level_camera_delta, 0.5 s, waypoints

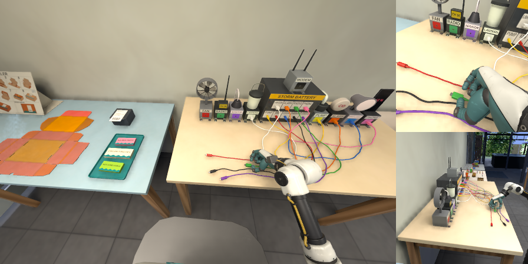R 247 566 312, -47 88 6, 13 0 99, 9, tips 17 30 107, 18 65 108, 6 44 74, -9 40 66, -21 39 59. Base. Camera 582, 0 74 68, 100 1 0

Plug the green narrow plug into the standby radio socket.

R497520499t500499501i500500500m500500500r500499500l500499499 B500500500
